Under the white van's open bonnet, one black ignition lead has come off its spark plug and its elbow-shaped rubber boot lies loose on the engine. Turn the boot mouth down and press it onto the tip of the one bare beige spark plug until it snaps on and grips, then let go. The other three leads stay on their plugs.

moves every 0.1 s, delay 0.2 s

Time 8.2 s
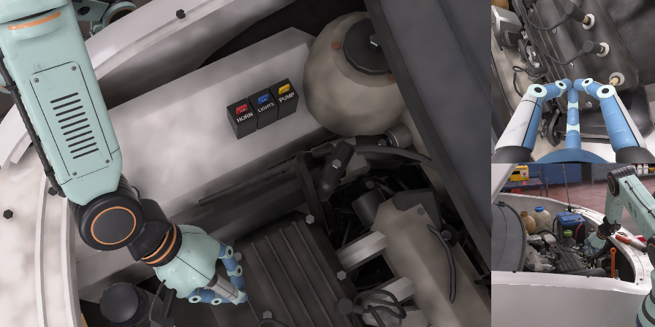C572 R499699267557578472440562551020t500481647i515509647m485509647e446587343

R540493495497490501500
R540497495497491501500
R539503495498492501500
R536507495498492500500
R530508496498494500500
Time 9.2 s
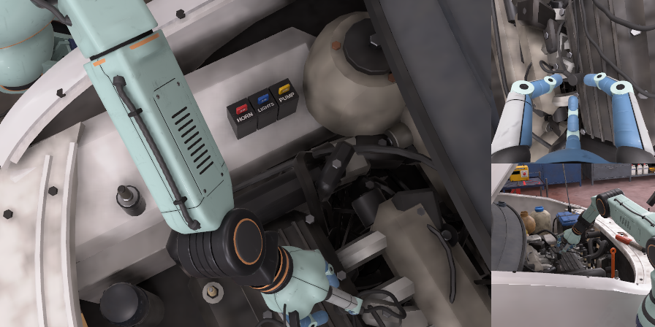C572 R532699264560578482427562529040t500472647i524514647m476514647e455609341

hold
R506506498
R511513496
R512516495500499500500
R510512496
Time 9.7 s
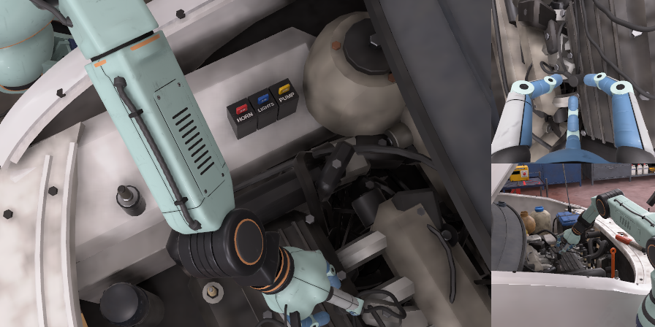C572 R533701263560578482428562529040t500472647i524514647m476514647e456615341

R506507499
hold
hold
Rt500506500i495497500m505497500
hold
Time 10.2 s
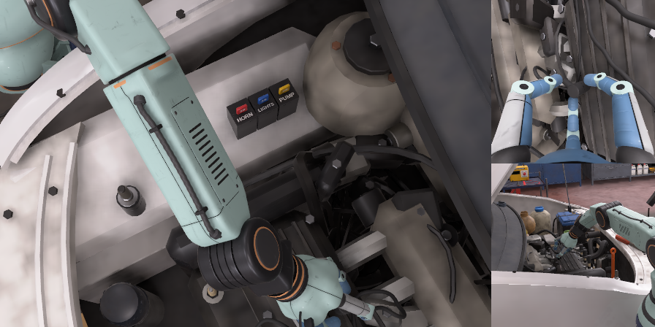C572 R537706262560578482427562529040t500472647i524514647m476514647e456622340

Rt500506500
Rt500506500i495497500m505497500
Rt500506500i495497500m505497500
Rt500506500i495497500m505497500
Rt500506500i499500500m501500500
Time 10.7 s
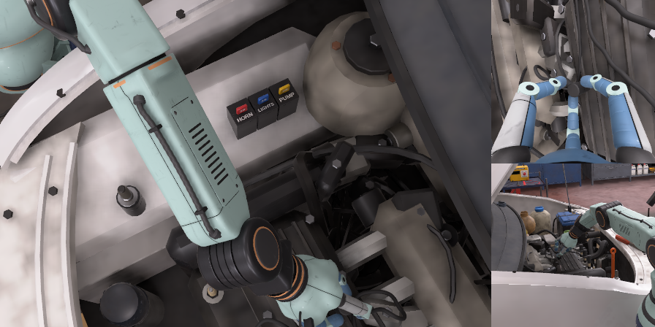C572 R537706262560578482427562529024t500482647i518510647m482510647e456622340

Rt500502499i496498498m504498498
Rt500505497i491496496m509495496
Rt500507495i487493493m513492493
Rt500508495
Rt500508496
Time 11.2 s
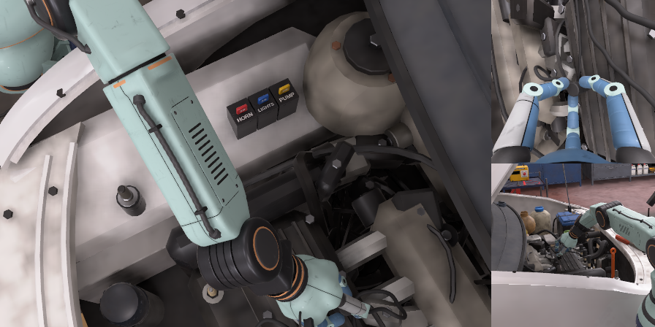C572 R537706262560578482427562529020t500484646i517509647m483509647e456622340

Rm512494494
hold
hold
R492495500500502500500
R482489502500504500500
R476487504500505500500
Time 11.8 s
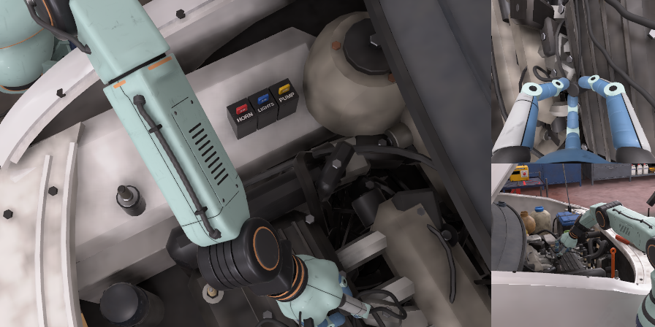C572 R536706262560578482427562529020t500484646i516509647m483509647e456619340

R473489505500505500500
R468492505500507500500
R462495506501510500500
R458498507501511501500
R456499507500512501500
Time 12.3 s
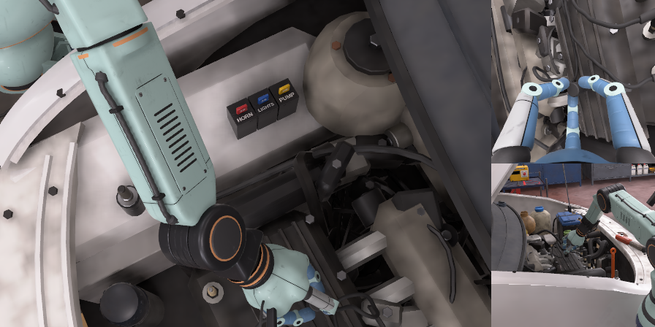C572 R522700264558577475432563537020t500484646i516509646m483509647e453598343

R457500507500512501500
R457502507501511501500m513495494
R461507506501509500500
R465511505500508500500
R473512505500506501500
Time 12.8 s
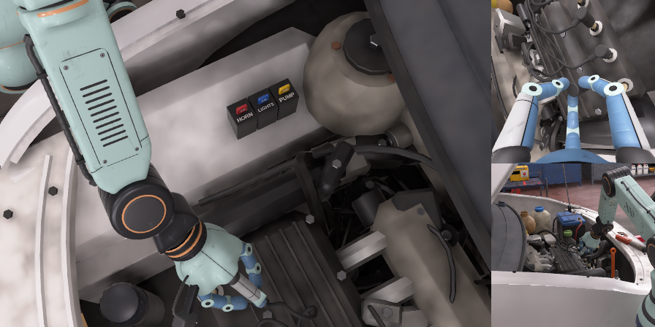C572 R498700267551578463441563551020t500484646i517509646m484509647e447585345

R481510504500504501500
R489506502
hold
Rt500507497i487495494
R500500500
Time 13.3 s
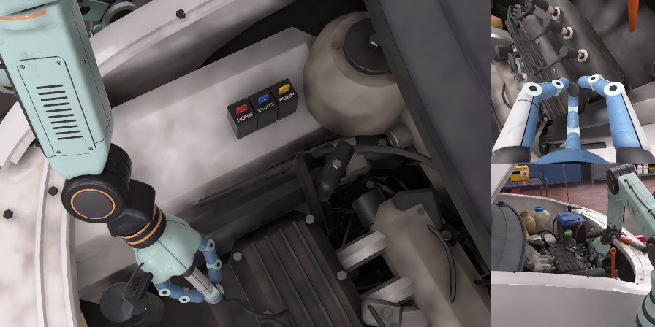C572 R486704269548578459445563556020t500484646i517509647m484509647e445584344

hold
hold
hold
R501503502499500501500
R501506504498500502500
R500508503
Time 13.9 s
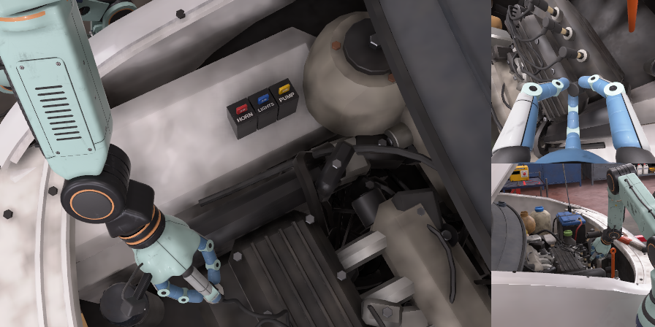C572 R487705269547578458445563555020t500484646i517509647m484509647e445584344

R500508501
R500508501
R500508501
R500507500i486496494
R500507500
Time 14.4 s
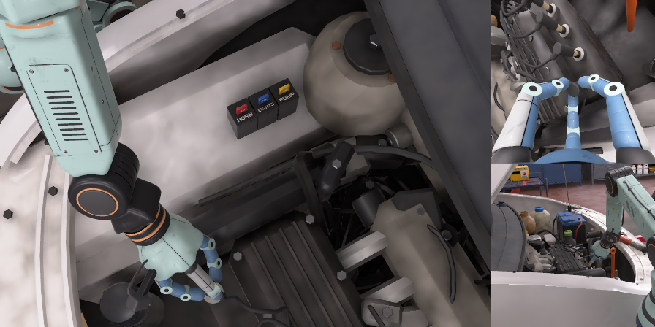C572 R487709270546578457444563554020t500484646i517509647m484509647e447587343

R500505500
hold
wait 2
R500503500t500508496i484494492m515493492
R500507500t500513494i478490488m521489488
R500509500t500514493i478490487m522489487
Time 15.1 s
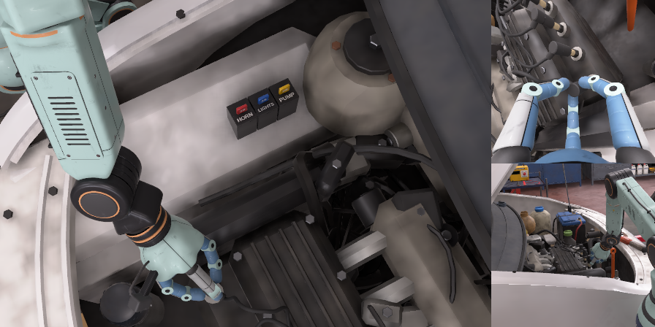C572 R487712270546578457444563554020t500485646i516509647m484509647e447589342

R499509500501500501500
R499510501
R499513501i478492488m522491488
Rt500517492i480490488m521490488
R499511501502500501500
